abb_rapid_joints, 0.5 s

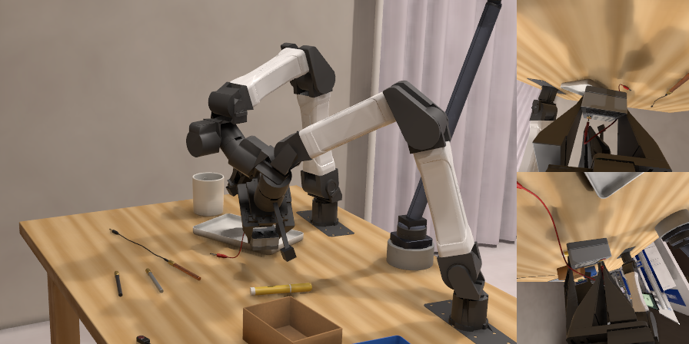R joints 20 9 102 70 38 -81, 303 -96 122, -29 74 -61, -96 -25 15, 4. L joints 44 18 101 31 54 -46, 322 -54 75, -11 -71 -70, 99 -16 0, 56. Camera 930 1443 658, -36 -90 -26, -93 37 2
T_ROB_R: MoveAbsJ [20.2,8.8,102.2,70.4,37.8,-80.8], vmax, fine, tool0;
T_ROB_R: g_MoveTo 3.7;
T_ROB_L: MoveAbsJ [43.6,17.9,101.2,30.7,53.7,-45.8], vmax, fine, tool0;
T_ROB_L: g_MoveTo 55.8;

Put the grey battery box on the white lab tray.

T_ROB_R: MoveAbsJ [16.8,7.6,107.0,68.5,31.5,-87.9], vmax, fine, tool0;
T_ROB_R: g_MoveTo 0.0;
T_ROB_L: MoveAbsJ [43.6,17.9,101.5,30.2,53.8,-45.8], vmax, fine, tool0;
T_ROB_L: g_MoveTo 45.7;
